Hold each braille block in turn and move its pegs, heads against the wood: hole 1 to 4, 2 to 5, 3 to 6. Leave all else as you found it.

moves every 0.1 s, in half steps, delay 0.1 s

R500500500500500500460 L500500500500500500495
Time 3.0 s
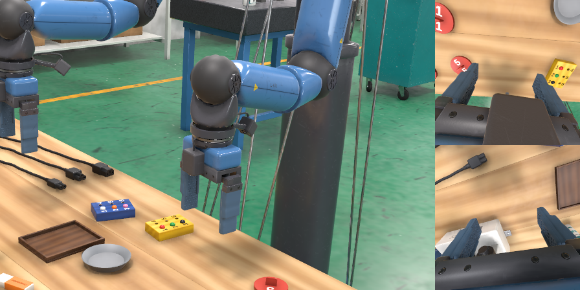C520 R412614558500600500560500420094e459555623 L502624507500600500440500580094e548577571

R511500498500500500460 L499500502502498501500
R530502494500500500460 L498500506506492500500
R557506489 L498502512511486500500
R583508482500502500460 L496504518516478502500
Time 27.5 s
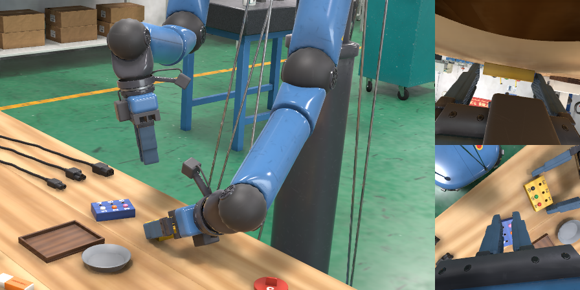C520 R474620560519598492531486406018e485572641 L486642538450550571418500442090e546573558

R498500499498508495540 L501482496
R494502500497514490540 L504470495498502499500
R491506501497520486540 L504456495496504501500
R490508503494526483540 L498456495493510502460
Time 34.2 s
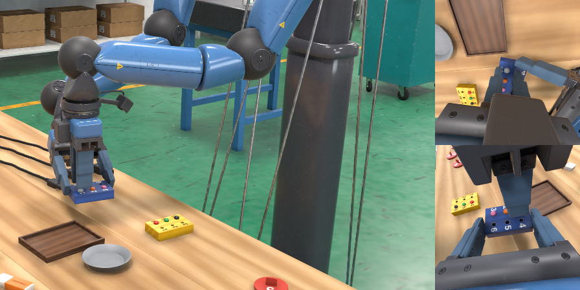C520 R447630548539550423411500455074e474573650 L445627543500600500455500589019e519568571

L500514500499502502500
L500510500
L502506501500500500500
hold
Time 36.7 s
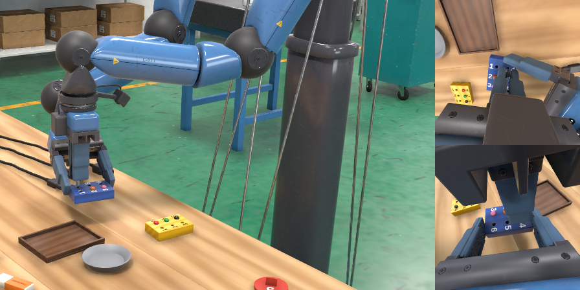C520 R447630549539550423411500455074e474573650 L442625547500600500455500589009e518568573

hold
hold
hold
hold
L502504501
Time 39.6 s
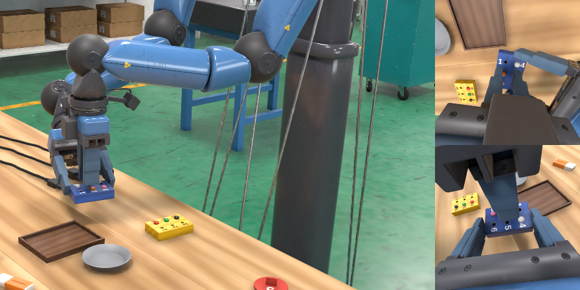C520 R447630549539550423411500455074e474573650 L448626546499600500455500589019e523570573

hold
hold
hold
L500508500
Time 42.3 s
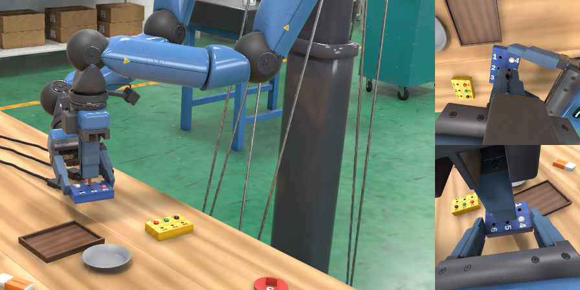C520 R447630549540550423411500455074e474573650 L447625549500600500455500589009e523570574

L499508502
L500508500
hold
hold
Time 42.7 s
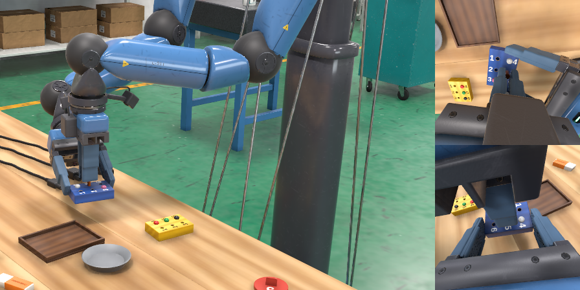C520 R447630549539550423411500455074e474573650 L446626550500600500455500589009e522570574

hold
R502498501 L500504500
L500510500
L500512500
L500512500
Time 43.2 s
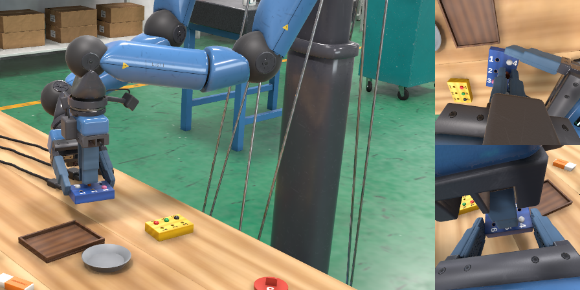C520 R447630549539550423411500455074e474573650 L446627550500600500455500589009e522570574

R500496500 L500514500
L500514500
hold
hold
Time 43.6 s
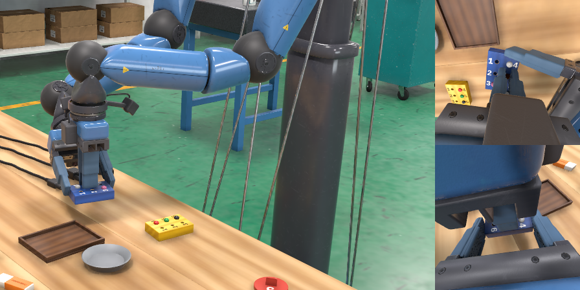C520 R447630549539550423411501455074e474573650 L446630550500600500455500589009e522570574

hold
L500502500500500500511
L500500500
hold
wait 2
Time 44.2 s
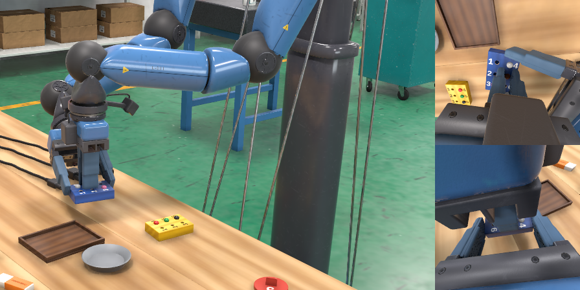C520 R447630549540550423411500455074e474573650 L446629549500600500455500589019e522570574

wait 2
L499498502
L499490502
L502482501
L514482497
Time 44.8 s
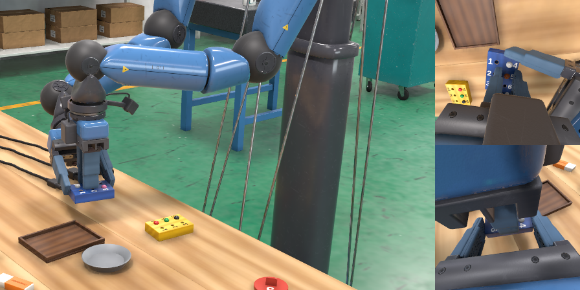C520 R447630549540550423411500455074e474573650 L446629550500600500455500589020e522570574

L524488492
L529496489
L527502491
L517502494
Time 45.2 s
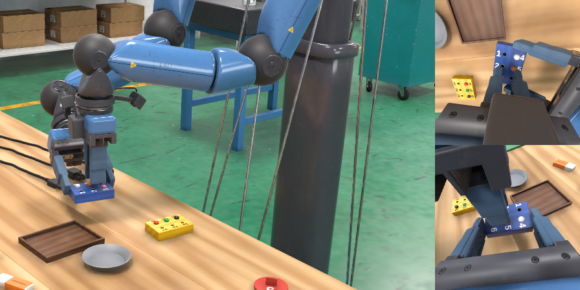C520 R447630549540550423411500455074e474573650 L451626548500600500455500589020e526571575

L508502496
L503500499
hold
hold
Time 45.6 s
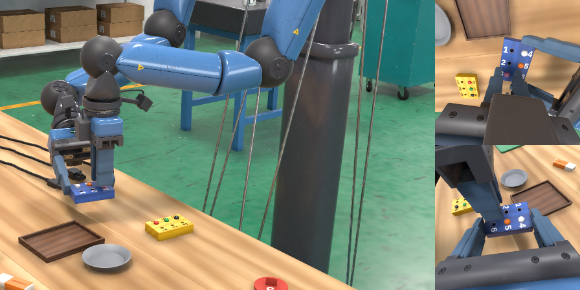C520 R447630549540550423411500455074e474573650 L453627547500600500455500589020e528572575

hold
L501508503
L501514503
L500514500
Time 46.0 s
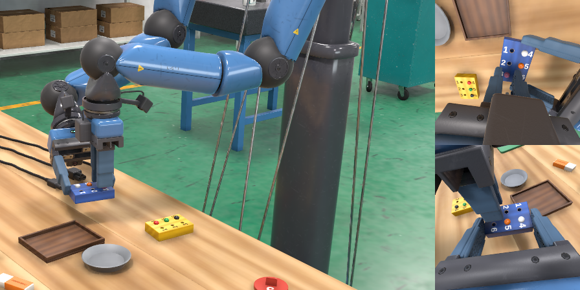C520 R447630549540550423411500455074e474573650 L453628547500600500455500589020e528572575

L498510499
hold
hold
L502500501499500502481
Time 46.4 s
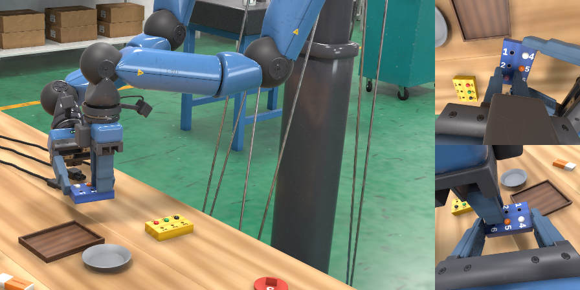C520 R447630549539550423411500455074e474573650 L453629547500600500455500589020e528572575

hold
hold
hold
hold
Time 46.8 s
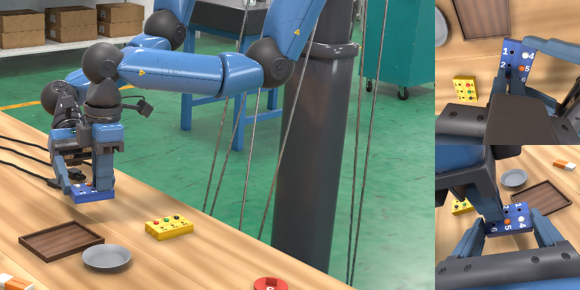C520 R447630549539550423411500455074e474573650 L453629547499600500455500589009e529572575

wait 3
L500492500
L500482500
L499476502
L499474502
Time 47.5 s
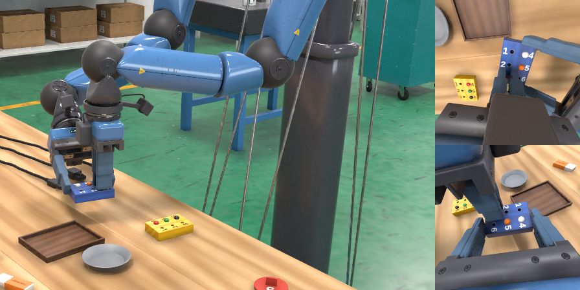C520 R447630549540549423411501454074e474573650 L453628547499600500455500589009e529572575

L497482508
L493490514
L491496520
L491502520
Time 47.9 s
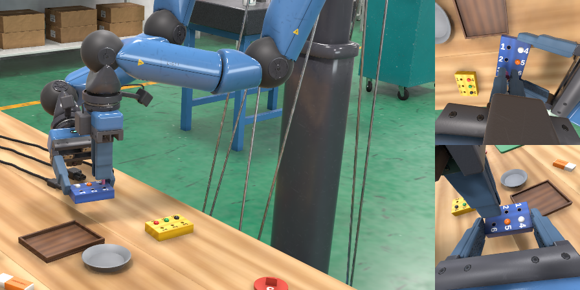C520 R447630549540550423411500455074e474573650 L452624549499600500455500589009e528572575

L493506512
L496508505
L499508502
L501506503
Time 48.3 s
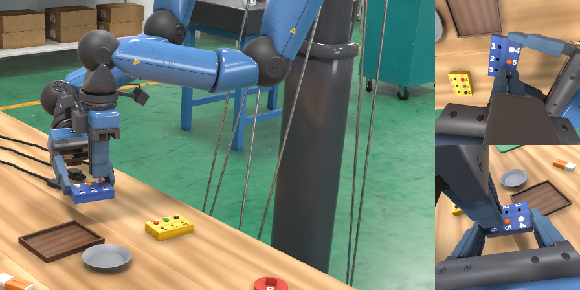C520 R447630549540550423411500455074e474573650 L451625552499600500455500589009e527572576

L502504501
hold
hold
hold
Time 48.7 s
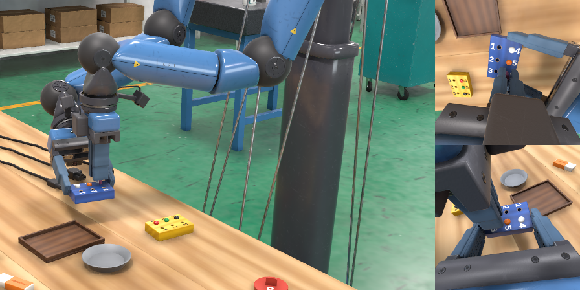C520 R447630549540550423411500455074e474573650 L451626552499600500455500589009e527572576

L500504500
L500508500
L500510500
L500512500
L499512502
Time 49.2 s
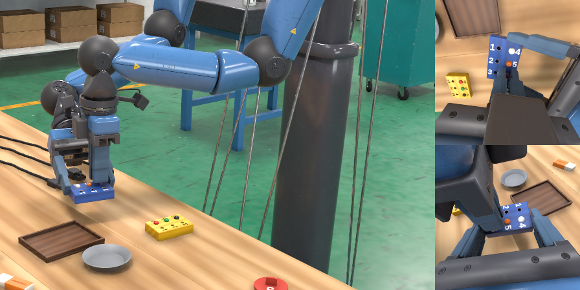C520 R447630549539550423411500455074e474573650 L451628552499600500455500589009e527572576

L500512500
L500508500
L500504500
hold
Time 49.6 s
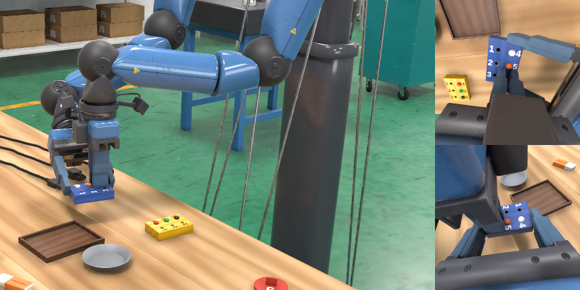C520 R447630549539550423411500455074e474573650 L451630552499600500455500589009e527572576

hold
L500502500500500500511
L500500500
hold
L499500502
L499500502
hold
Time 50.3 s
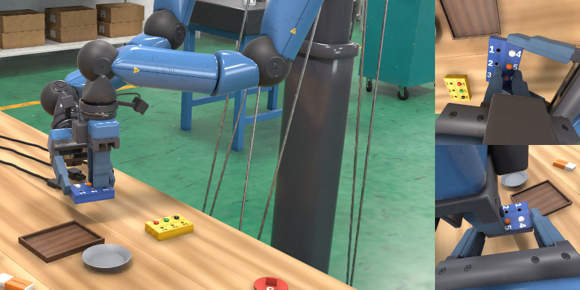C520 R447630549540550423411500454074e474573650 L451629552499600500455500589019e527572576

hold
L500498500
L500490500
R504500501 L500482500
R514508509500504500500 L502480494
R527516520500508500500 L505480487
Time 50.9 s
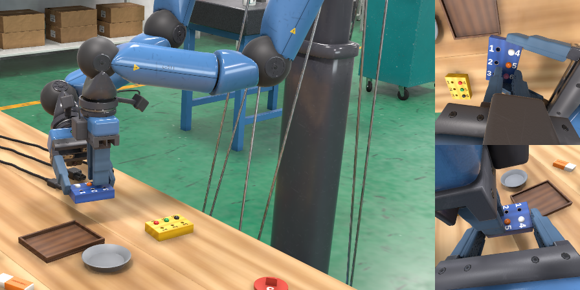C520 R447630549540550423411500455074e474573650 L451627552499600500455500589020e527572576

R538528529500510500500 L513476475
R542538530500512500500 L524472462498500499540
R532540522 L538476454498500499540
R515536512500504500500 L549482448500500500540
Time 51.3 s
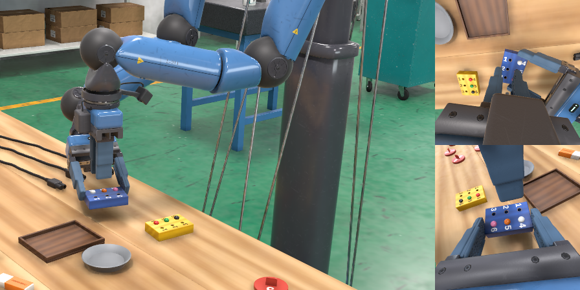C520 R455636554534550420408501461074e482576658 L453622546499600500455500589020e528572575

R505526504 L556486446500500500540
R502516501500500500515 L557488444501500498540
R500506500 L555488448501500498540
L551488453500498500528
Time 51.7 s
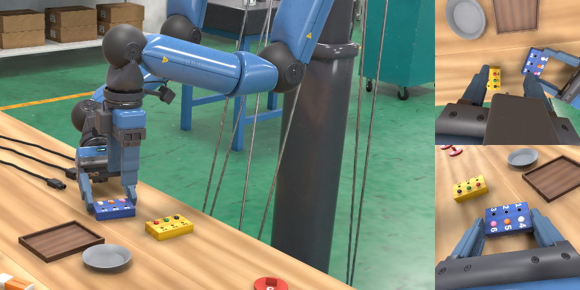C520 R457642555532550420407500463074e483577658 L465619535499600500455500589067e534574573

L540492466
R500500500 L525496477
L512498490
L503498497
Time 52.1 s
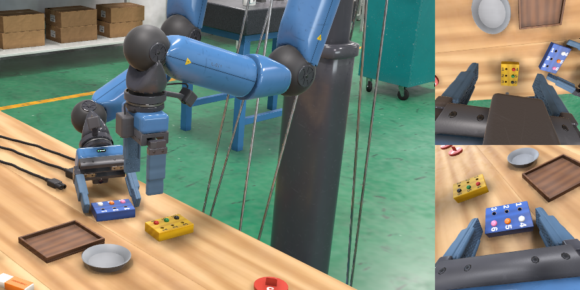C520 R457642556533550420407500463089e483577658 L474617527499600500454499589094e538575572

hold
hold
R499486502
R498472506
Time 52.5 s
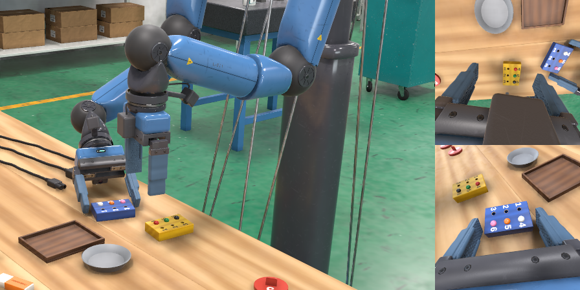C520 R457642555533550420407501463089e483577658 L474617526499600500454500589094e538575572

R495456515
R493444525500500500505
R486436538
R483438547
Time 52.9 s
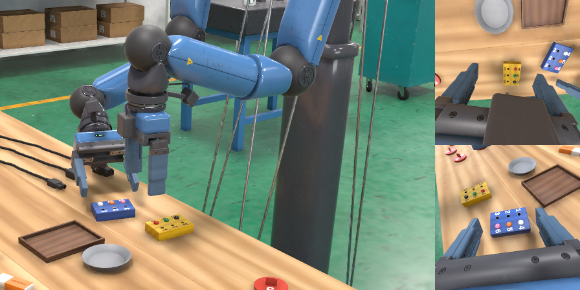C520 R455633559532550420407500463089e486578663 L474617526499600500454500589094e538575572

R485452541500500500500
R490470528
R493486512
R499496504
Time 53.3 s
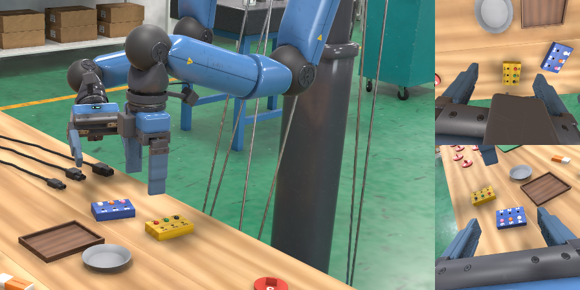C520 R452623567532550420407500463094e490578669 L474617527499600500454500589094e538575572

hold
hold
hold
hold
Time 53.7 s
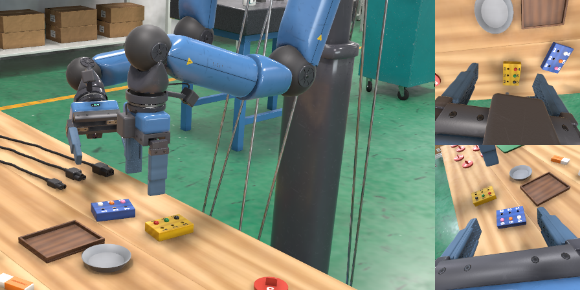C520 R452622568532550420407500463094e490578669 L474617526499600500454500589094e538575572

hold
hold
hold
hold
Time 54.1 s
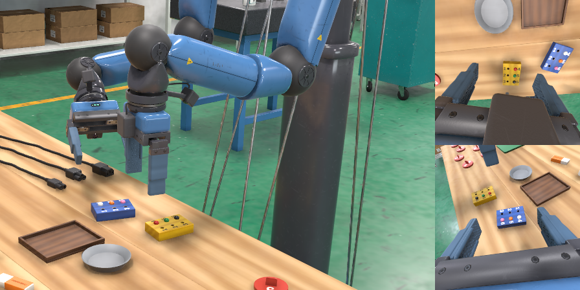C520 R452622568532550420407500463094e490578669 L474617526499600500454500589094e538575572

hold
hold
hold
hold
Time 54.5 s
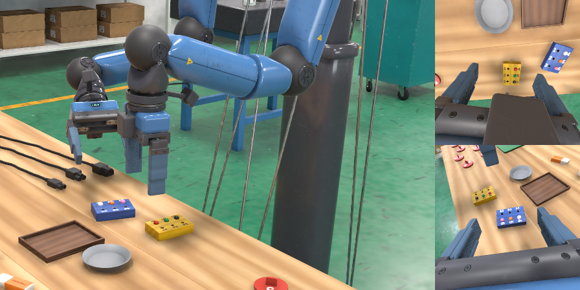C520 R452622568532550420407500463094e490578669 L474617526499600500454500589094e538575572

done
